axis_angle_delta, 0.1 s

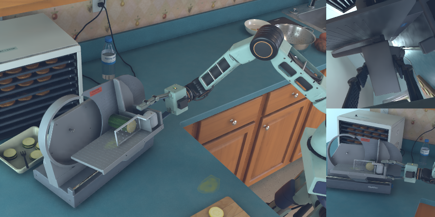R 693 55 172, 63 77 -5, -21 10 -97, 65. Camera 511 1172 1069, 8 -79 -60, -98 -16 8

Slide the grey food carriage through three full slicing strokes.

position: -0.5 -1.0 0.0; rotation: -0.27 0.24 -0.93 0.3; gripper: 6.1
